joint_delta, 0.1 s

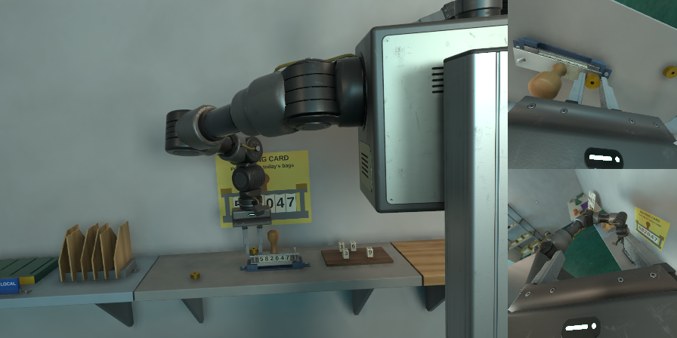R joints 143 37 -108 138 -1 -2 -38, 320 36 589, 7 95 -29, 98 -13 -18, 110. L joints 76 54 -94 89 -74 -8 133, 501 436 61, 0 0 -100, -16 99 0, 26. Torso joints 838. Base. Camera -656 280 451, 98 12 -13, 11 -99 -7

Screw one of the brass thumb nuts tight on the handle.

L506500489501506503382490 B500500500
